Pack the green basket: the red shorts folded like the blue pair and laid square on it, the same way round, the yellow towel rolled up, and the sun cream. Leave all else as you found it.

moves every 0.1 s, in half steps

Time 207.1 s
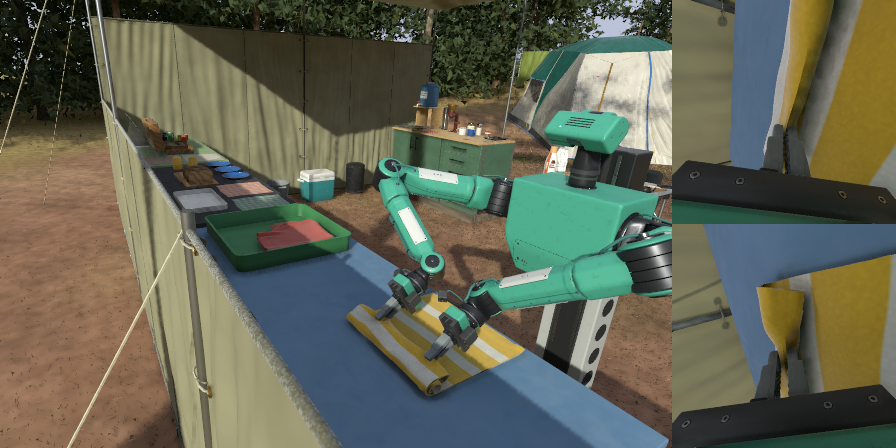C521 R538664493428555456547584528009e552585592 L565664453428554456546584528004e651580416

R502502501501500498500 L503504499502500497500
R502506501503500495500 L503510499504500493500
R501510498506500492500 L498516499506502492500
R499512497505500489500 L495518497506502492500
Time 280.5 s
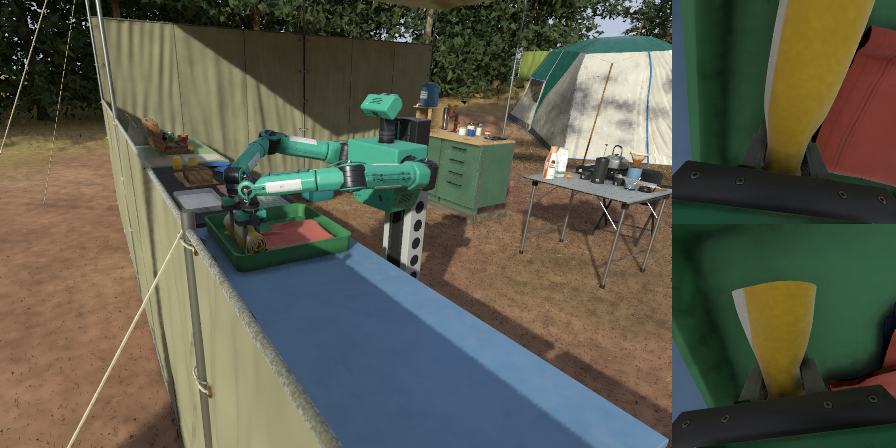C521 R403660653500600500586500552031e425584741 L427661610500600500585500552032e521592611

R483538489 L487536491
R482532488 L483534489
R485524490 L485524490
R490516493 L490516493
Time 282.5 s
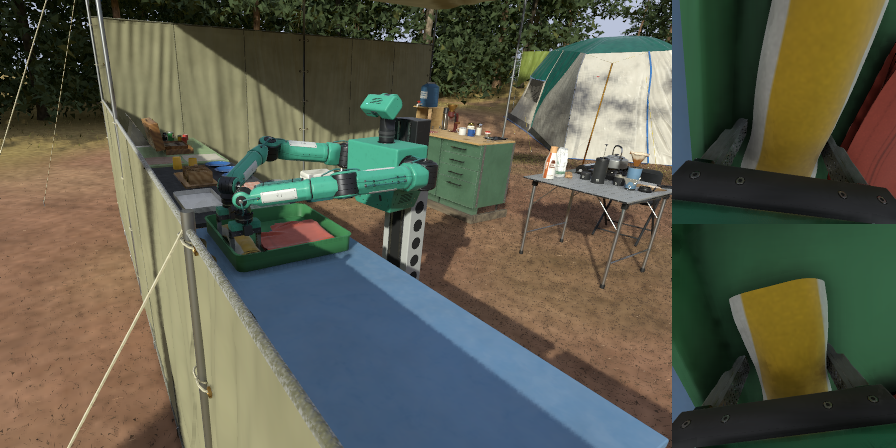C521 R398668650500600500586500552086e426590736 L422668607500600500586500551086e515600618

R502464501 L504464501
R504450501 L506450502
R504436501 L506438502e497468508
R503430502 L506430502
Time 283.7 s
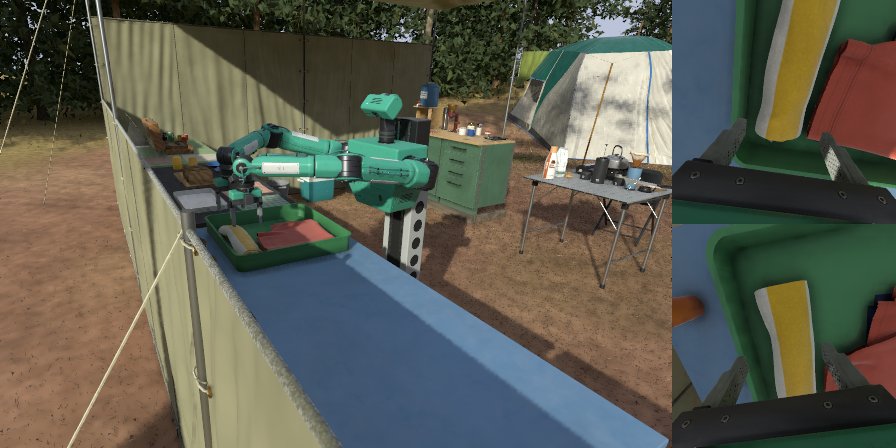C521 R399639650500600500586500552088e428575739 L424639608500600500586500552088e518584617

hold
R503498499
hold
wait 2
R502494501499492502500 L504496501
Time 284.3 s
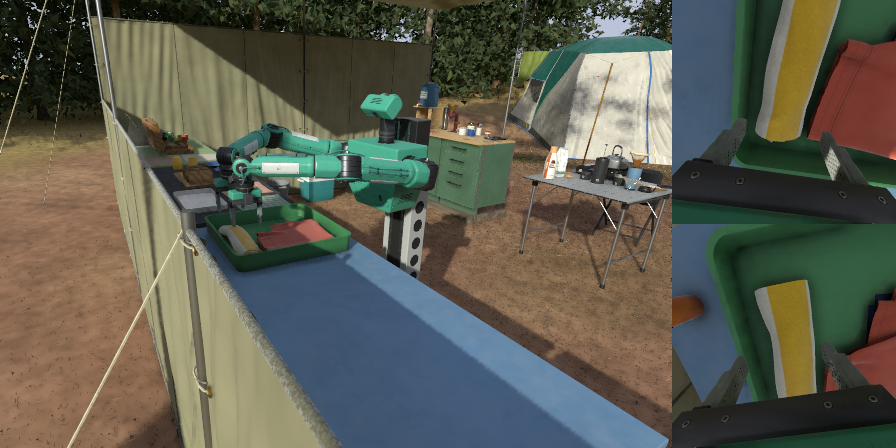C521 R399639650500600500585500552088e428575739 L424639608500600500586500552088e518584617

R501488503498482503500 L504492501
R495482504497472505500 L507488500
R492480504498468506500 L512486501
R492482504498466506500 L514486497
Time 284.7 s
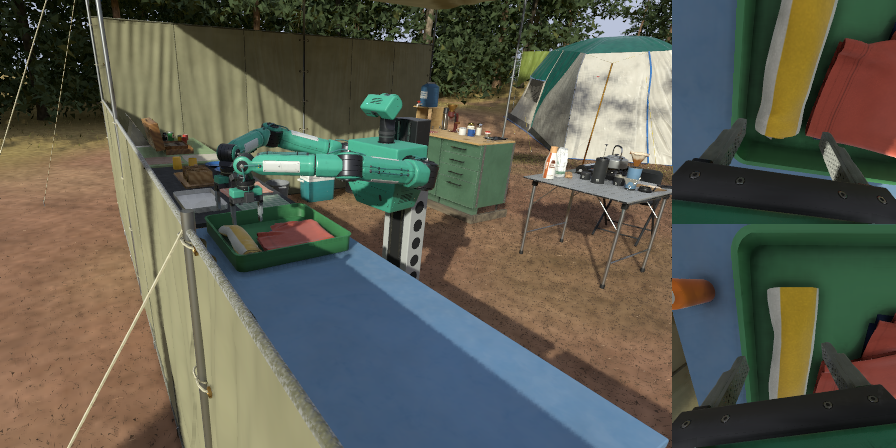C521 R397636651497600498572504569088e428574740 L425637608500600500586500552088e519583616

R492484502497464508503 L516486498e508488496
R488486504499464509500 L518484498
R486488503499464509495 L522484496
R484490502499466509500 L525486495502500501500
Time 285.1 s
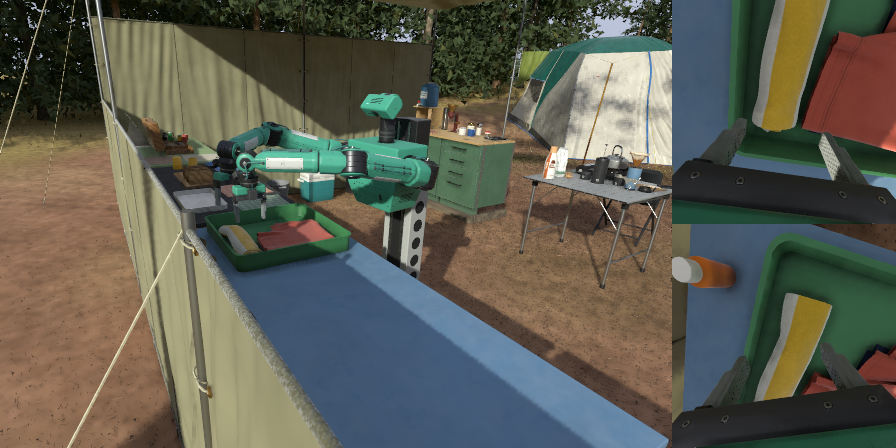C521 R394634651491600495550509586085e427574743 L429634607500600500586500552088e522579613

R483492501499466512500e501498498 L528484494
R482492502499466512500 L529484496
R479490503499466512500 L532484495
R477492502499466512500 L533484493
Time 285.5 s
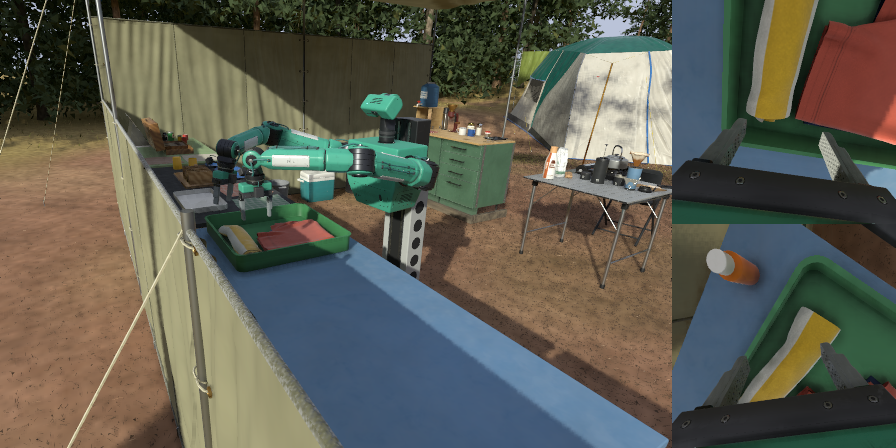C521 R389632652485599492525512596085e427573745 L435631606500600500586500552088e528576607

R478496500501466513496 L534482492
R477496499501466513500 L537482491
R475496498501466513496 L541484493500500500500
R474496499501466513500 L541484493
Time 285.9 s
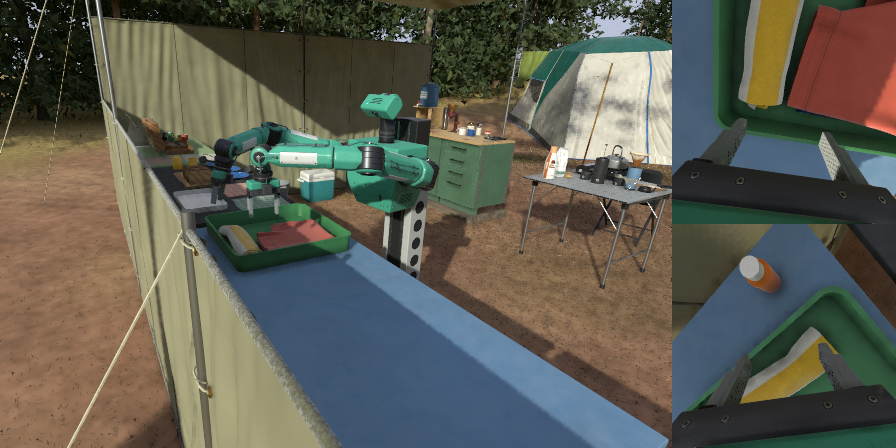C521 R383632651479597488498512599080e426574746 L442628604500600500586500552088e536573600

R474498499500466514500 L542482492e533486479
R466504497500468514500 L552482491e540482476
R460510492501468517495 L560482490e551484471
R454518486501468520500 L571482487
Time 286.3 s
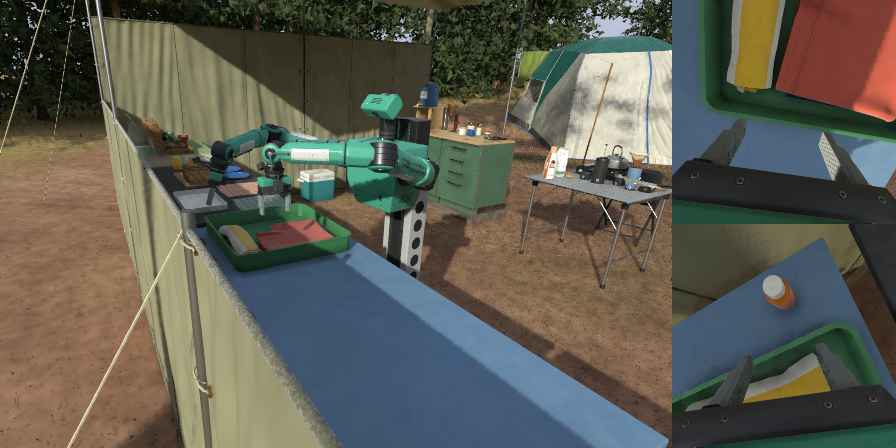C521 R375634650472594482472510596075e425576746 L454624602499600500586501552088e546569594

R449522483501470520497 L579482486
R446528481503472521500 L584482486
R444528479502474523500 L585484487e573490470
R456524483501478517500 L570486489
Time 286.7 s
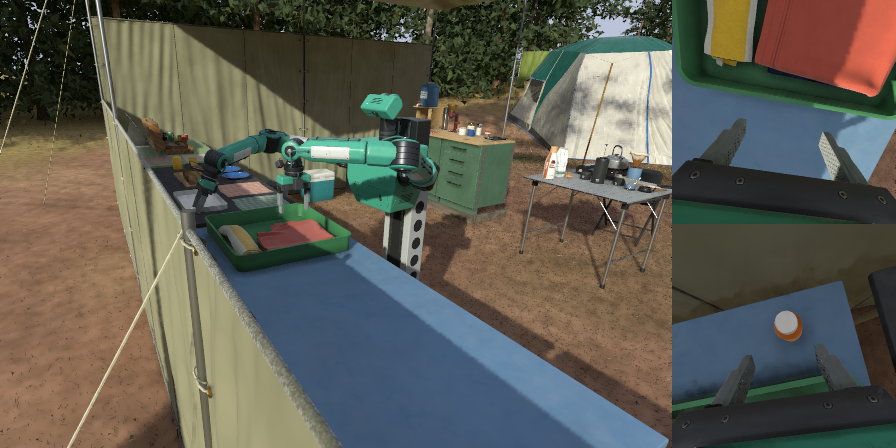C521 R363640646462590477452502588072e425582742 L471621598499600500586501552088e563566586

R471516490499486512500 L549488495
R486508496500494507500 L524494499
R496500499501498503503
hold
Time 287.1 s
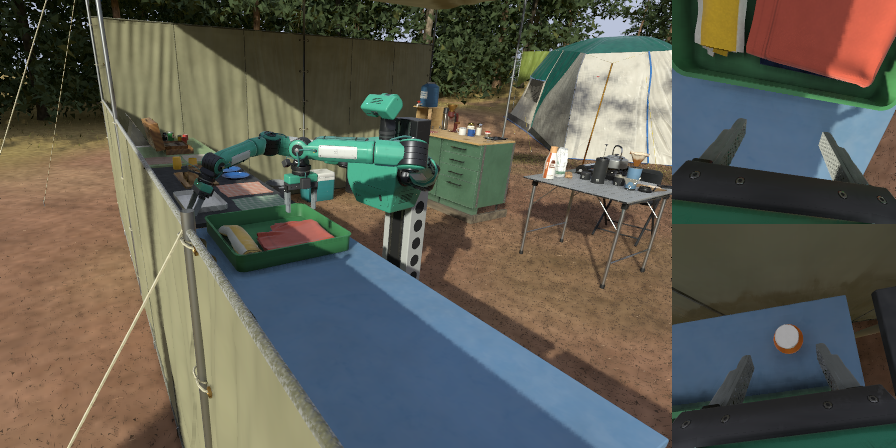C521 R359642645460588476448500585075e425585740 L476620598500600500586500552088e569565584

R503498502499500502495 L502498501
hold
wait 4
L502498501
L499498502
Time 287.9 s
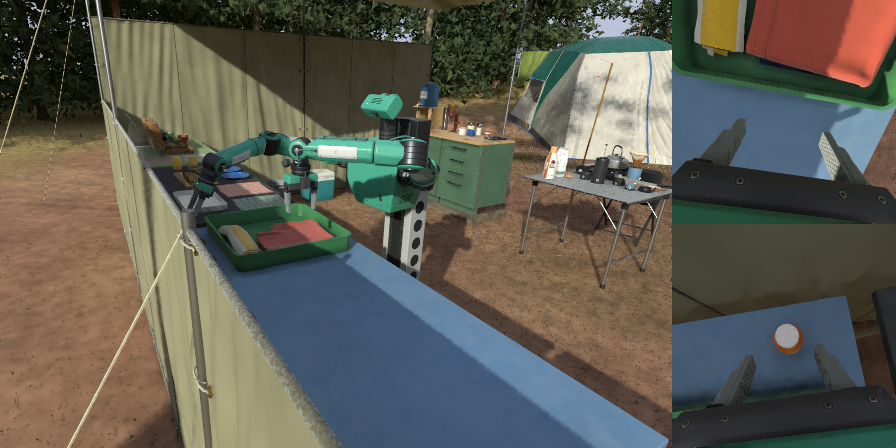C521 R360642645459588475448500585070e425584741 L476620598500600500586500552088e569565584

hold
hold
hold
R498506503499500497503
R492518504499500497496
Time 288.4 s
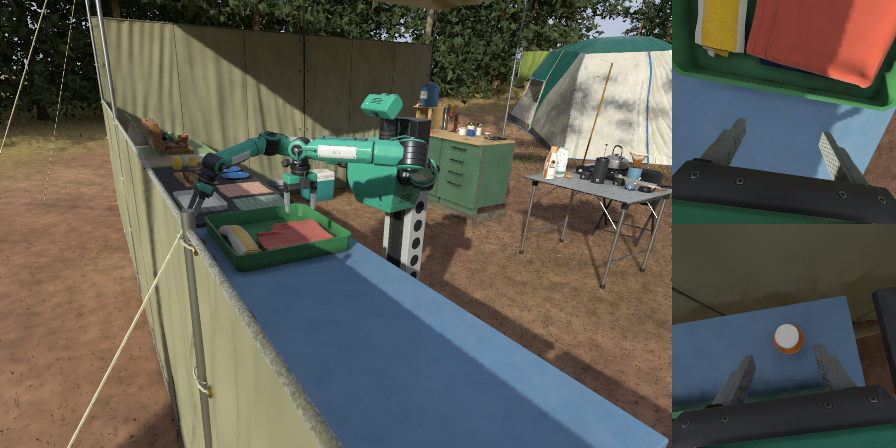C521 R359643645460588475448500585073e425585741 L475620598500600500586500552088e568565584

R489530502
R486536500
R483538496
R484538494500502500496
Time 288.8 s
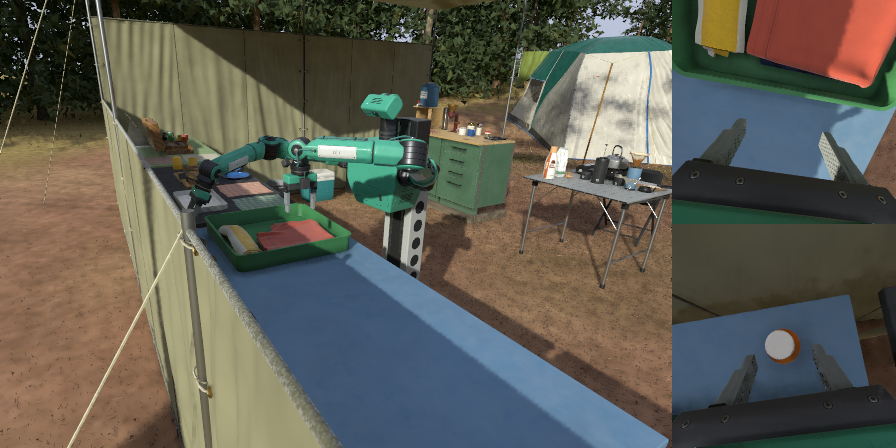C521 R356650645461589475448501585066e425590738 L475620598500600500586500552088e568565584

R486538493
R485536490
R487526491
R494518494
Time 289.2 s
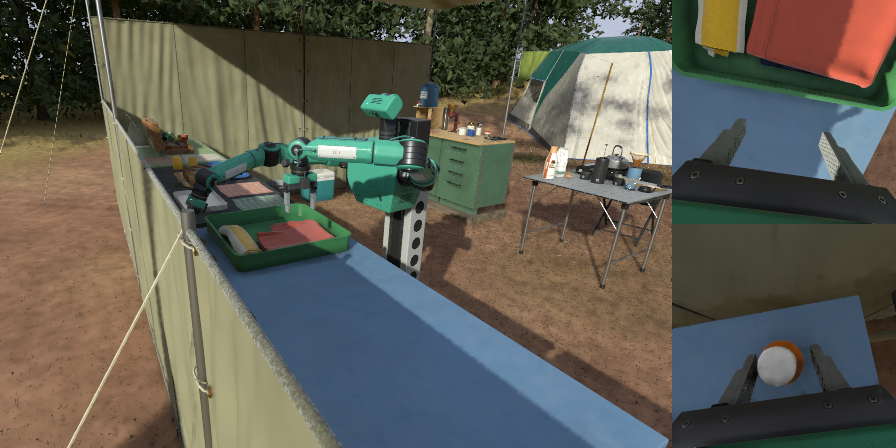C521 R352658642461589476448501586062e427596732 L475620598500600500586500552088e568565584

R498508499
hold
hold
R503496502500500500494
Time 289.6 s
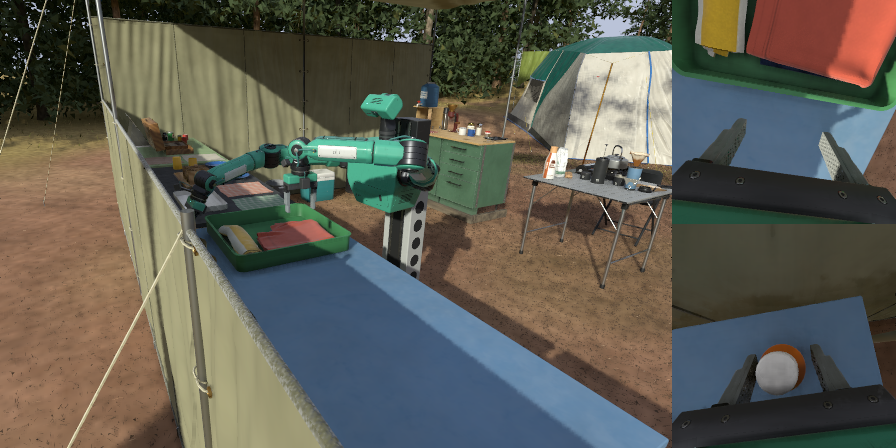C521 R352660642461589476448500586062e427597731 L475620598500600500586500552088e568565584

hold
R502498501499500502494
hold
R503498502500500500494
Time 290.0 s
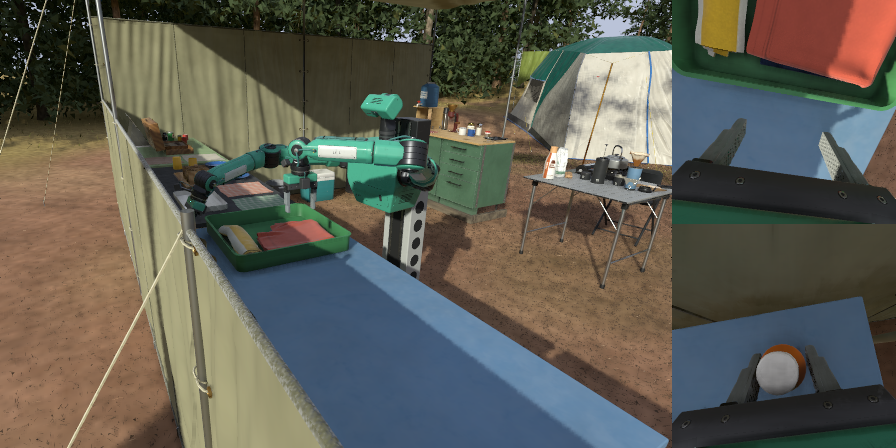C521 R351660642460588475448501586050e427597731 L475620598500600500586500552088e568565584

hold
R503496502500500500494
hold
R502498501500500500494
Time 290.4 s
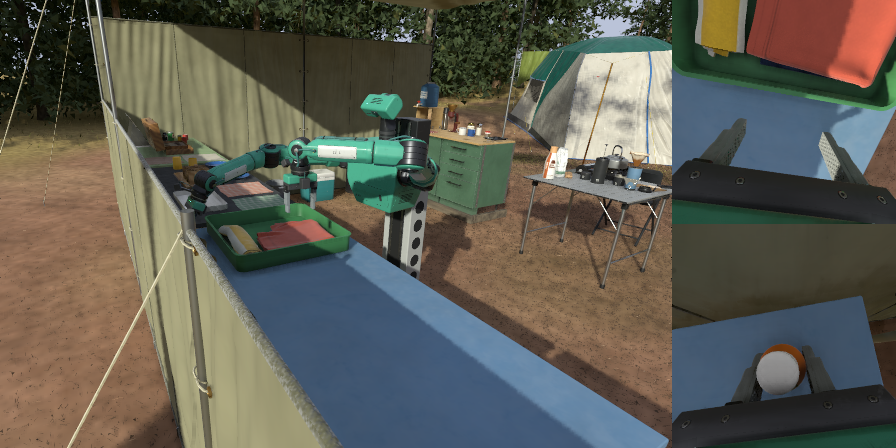C521 R352660642460589476448500586043e427597731 L475620598500600500586500552088e568565584

hold
R503498502
hold
hold
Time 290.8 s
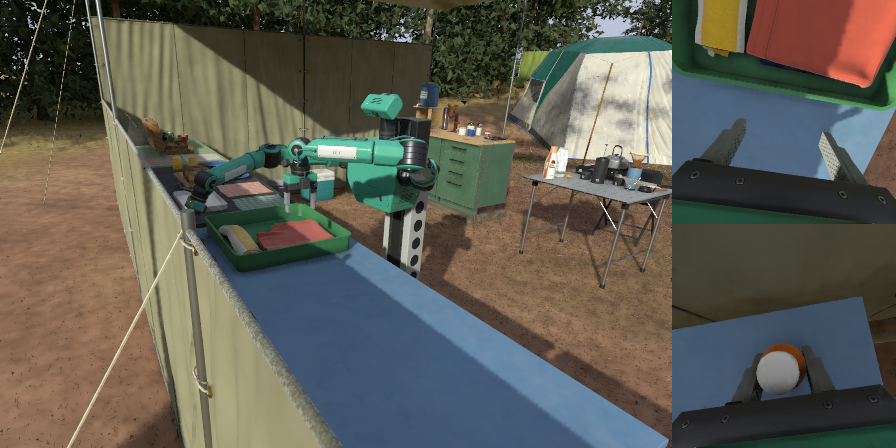C521 R351660642460589476448500586043e427597731 L475620598500600500586500552088e568565584

R503478502
R503458502
R507434504499498502500
R512422508
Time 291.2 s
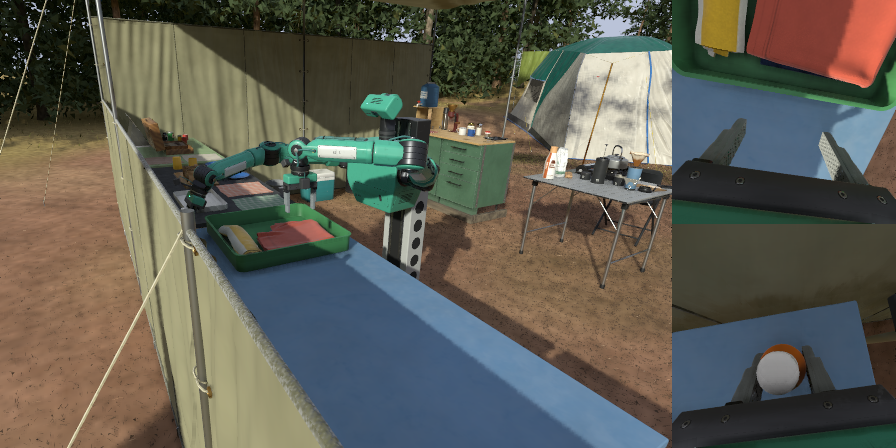C521 R352652642460588475448500585043e427593732 L475620598500600500586500552088e568565584

R516418513e499454512
R523422516
R538434523
R551448532
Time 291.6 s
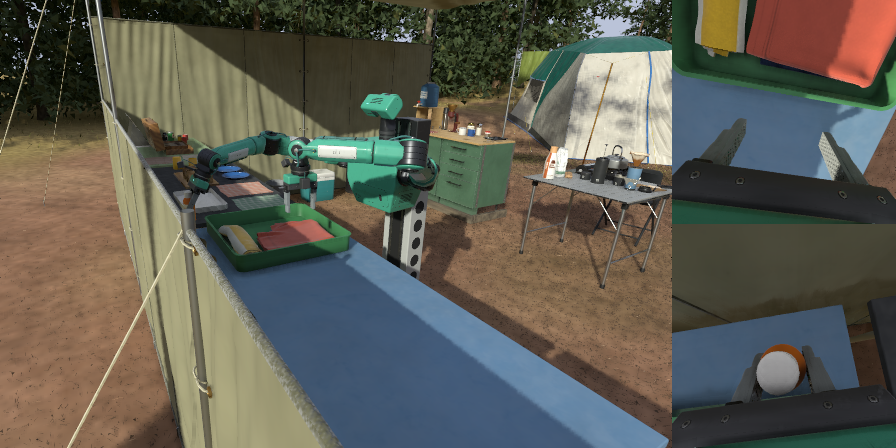C521 R357636645460588475448500585043e426582740 L475620598500600500586500552088e568565584

R559464537
R566476542
R569486544
R569492544
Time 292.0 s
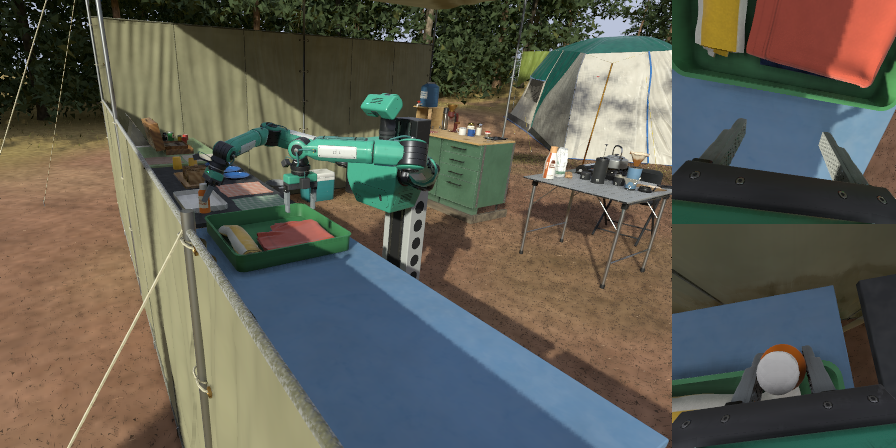C521 R371631653460588475448500585043e424575755 L475620598500600500586500552088e568565584

R568498543
R570502542e500486543
R570504542e503484543
R570504542
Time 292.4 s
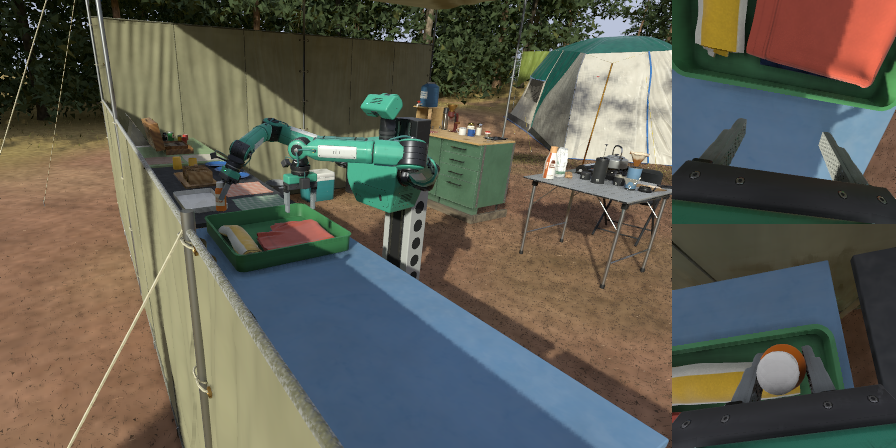C521 R385631662460588475448501585043e424571767 L475620598500600500586500552088e568565584

R570506542
R570510542
R567516540
R563526539503500499500
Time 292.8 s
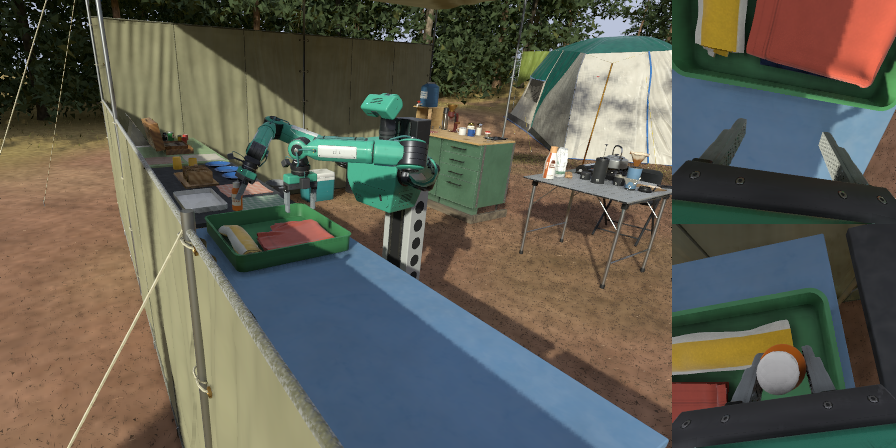C521 R400634671460588475448501585043e425571777 L475620598500600500586500552088e568565584

R556540535
R549552528e497514512
R533564519e494520501
R518568509e491528492
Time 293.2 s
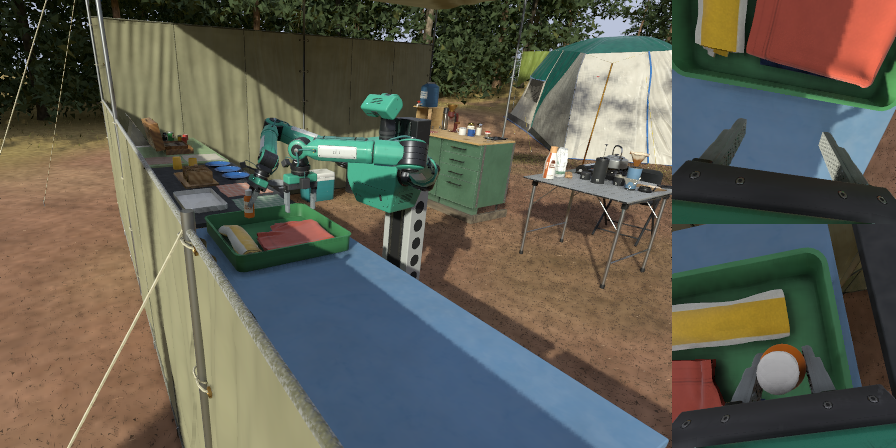C521 R410645677460588475448500585043e424574780 L475620598500600500586500552088e568565584

R508558506e492526487
R506540502e494518491
R503518502e496512495
Re498504496
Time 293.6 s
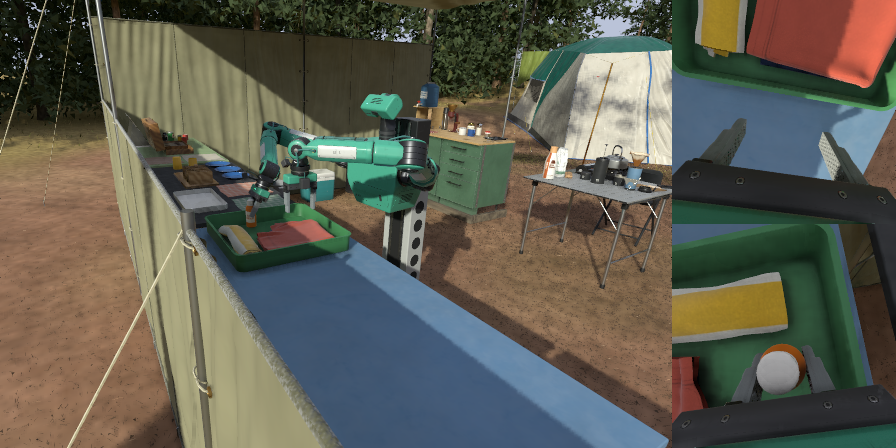C521 R411655678460588476448500585043e423578779 L475620598500600500586500552088e568565584

R502496501
hold
hold
hold
R502500501
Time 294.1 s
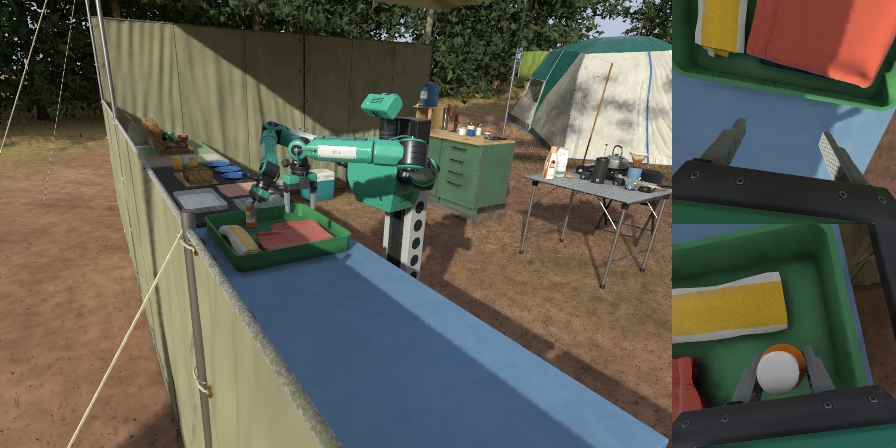C521 R411655678460588476448500585043e423578779 L475620598500600500586500552088e568565584

R502504501
R502508501
R503506499
R503506499
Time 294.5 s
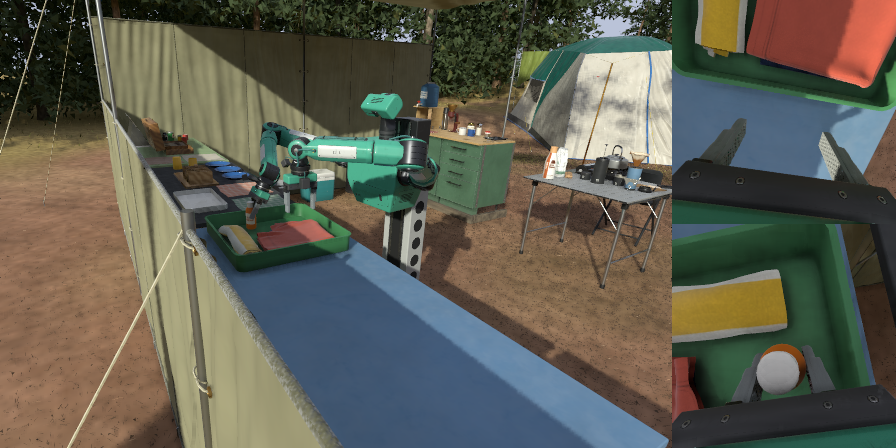C521 R411657677460588476448500585043e423578778 L475620598500600500586500552088e568565584

R502504501
R502504501
R502504501
R502504501
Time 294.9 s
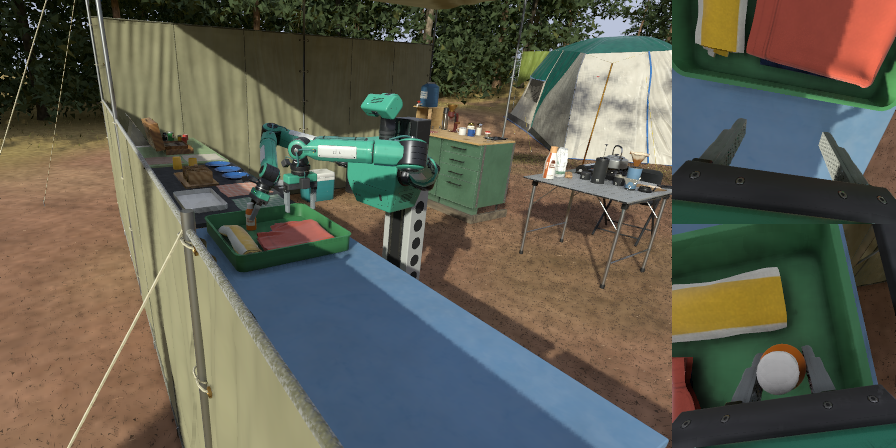C521 R411659677460588476448500585043e422579778 L475620598500600500586500552088e568565584

R502502501
R502502501
R502498501
hold
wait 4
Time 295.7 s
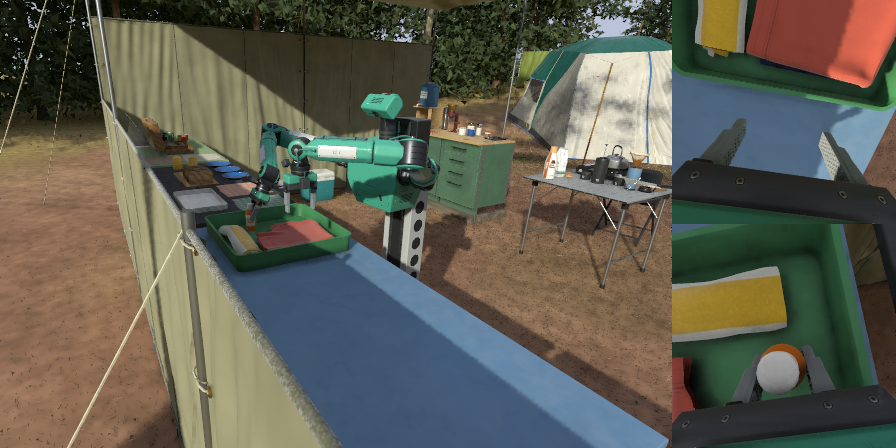C521 R411659678460588476448500585043e422580778 L475620598500600500586500552088e568565584

R502498501500500500514
R502498501500502500509
R502498501497502501515
hold
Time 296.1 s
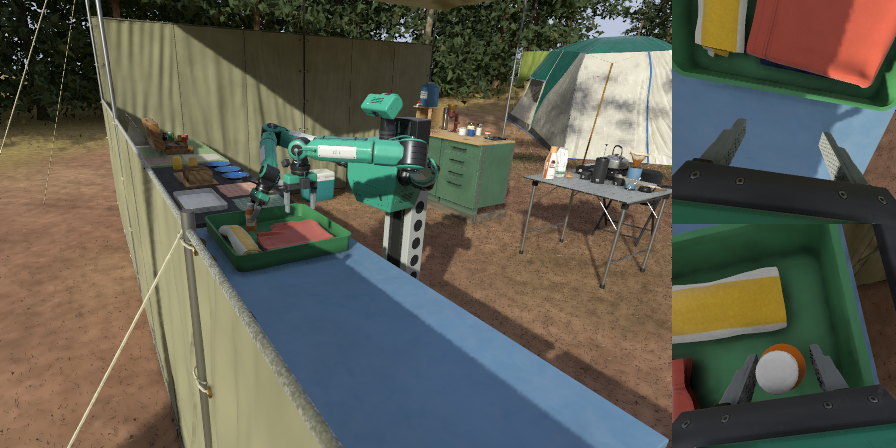C521 R411659678460588475448501586066e422580778 L475620598500600500586500552088e568565584

R502498501500500500500
hold
R503498499500500500504
hold
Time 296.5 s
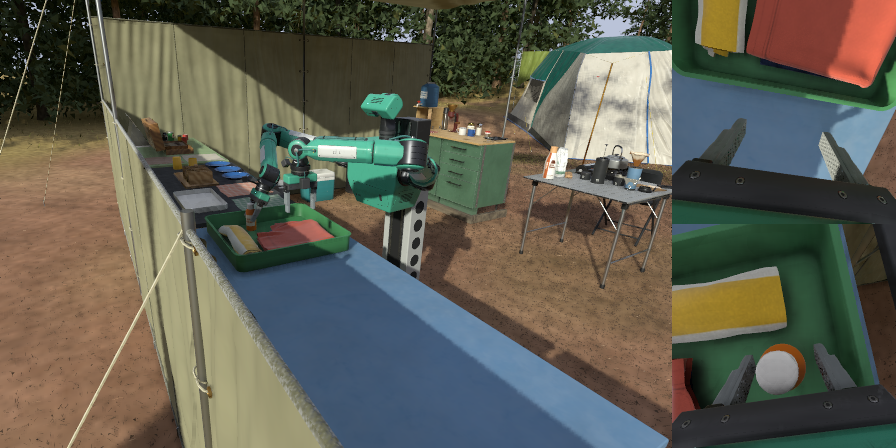C521 R411659677460588475448501586070e422580778 L475620598500600500586500552088e568565584

R503494502
R508482506
R515466510
R523450516
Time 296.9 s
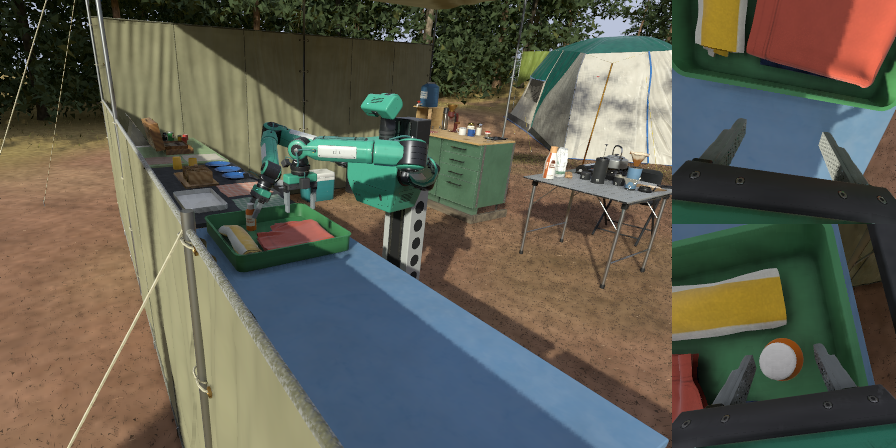C521 R413654679460588475448501586070e423578780 L475620598500600500586500552088e568565584

R530438520502500501504
R533432519
R533430519500500500503
R534432518501500498500e512468518
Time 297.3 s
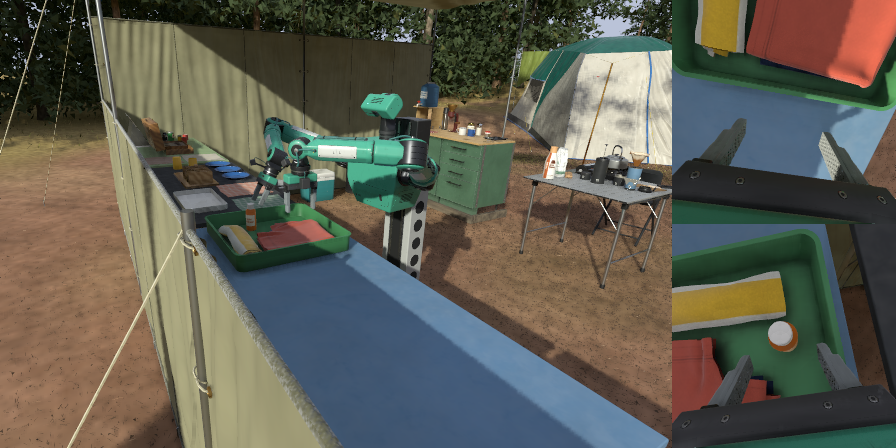C521 R419639683460588475448500586077e425573785 L475620598500600500586500552088e568565584

R536434514503500495500e512466511
R539436509507500490500e511468498
R544438506510500485505e509468489
R549442502513500480500e509468479
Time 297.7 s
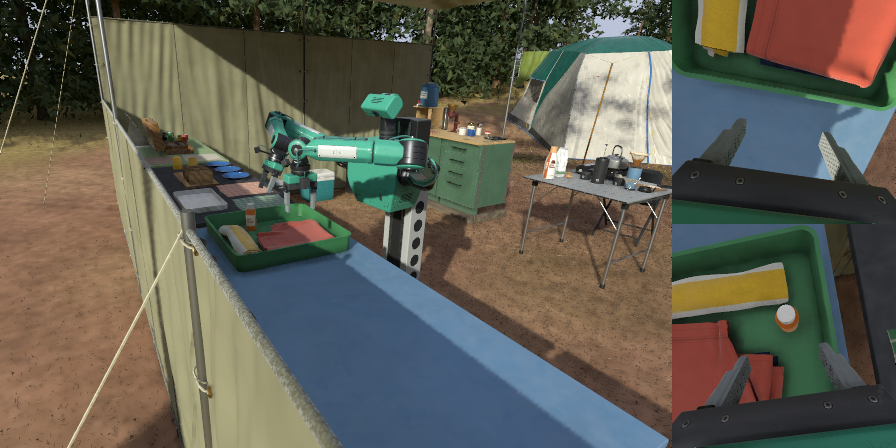C521 R428626685468592480448500586082e428565787 L475620598500600500586500552088e568565584

R552444498516500477500
R550450497516500472500
R548458496516500472504
R545462494518500473500
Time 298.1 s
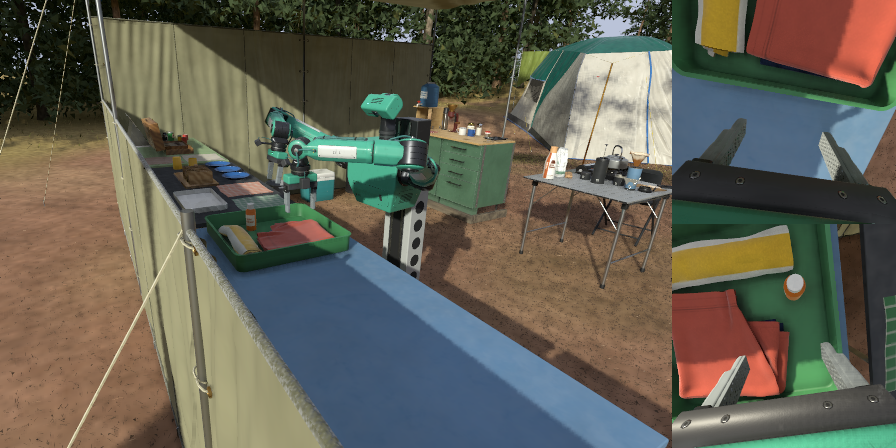C521 R439616684487599492448500586086e429560781 L475620598500600500586500552088e568565584

R543464493518500473500
R544466491517500471500
R541470493516500472500e502490461
R532476495513500480500
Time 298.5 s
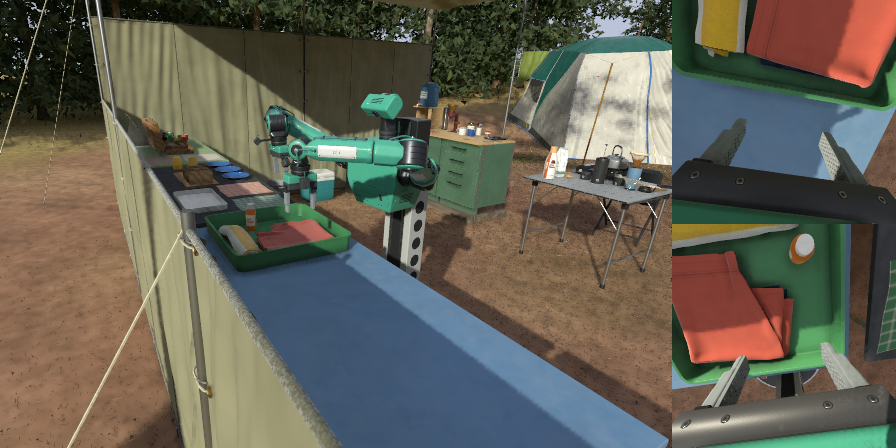C521 R447609682507600504449500586086e430557772 L475620598500600500586500552088e568565584

R524482497509500487505
hold
hold
R502500501500500500497
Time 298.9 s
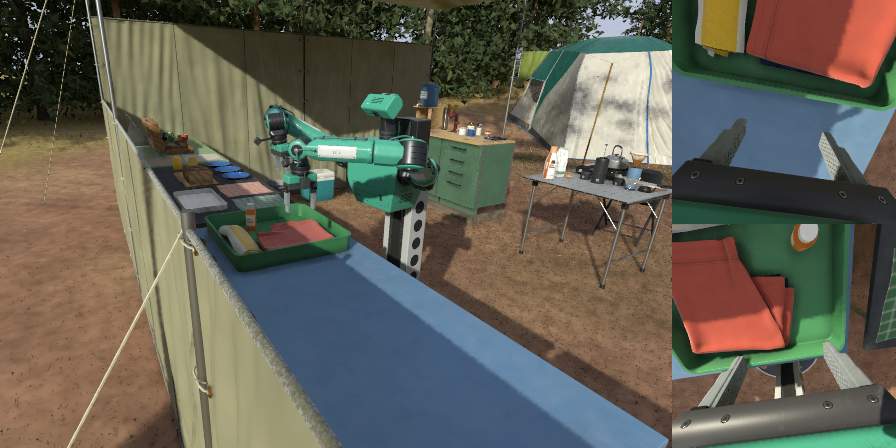C521 R449607681512599507448500586091e430556770 L475620598500600500586500552088e568565584

hold
hold
hold
hold
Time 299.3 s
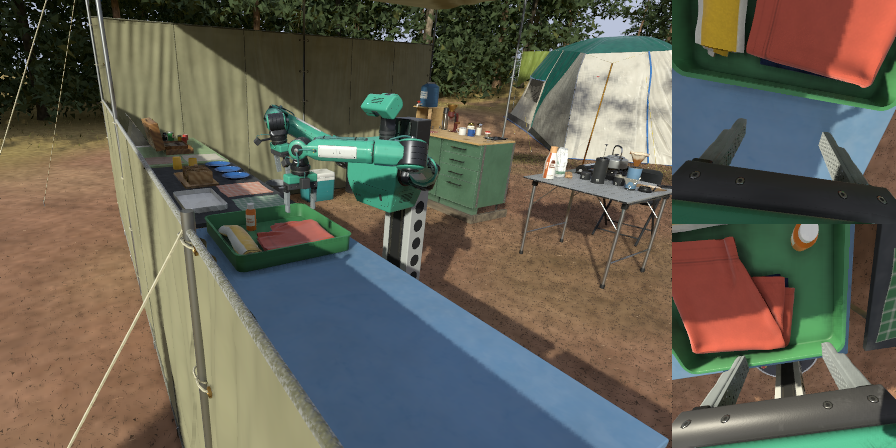C521 R449608681512599507449500586088e430556769 L475620598500600500586500552088e568565584

hold
hold
hold
hold
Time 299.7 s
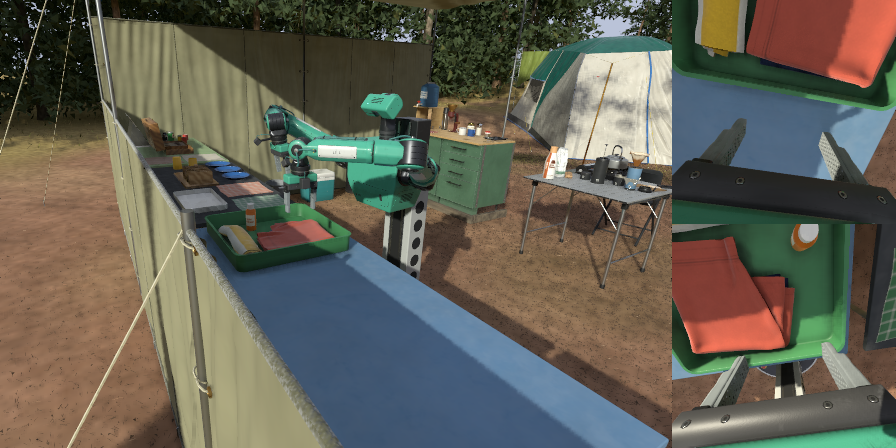C521 R449608681512599507448500586088e430556769 L475620598500600500586500552088e568565584

done
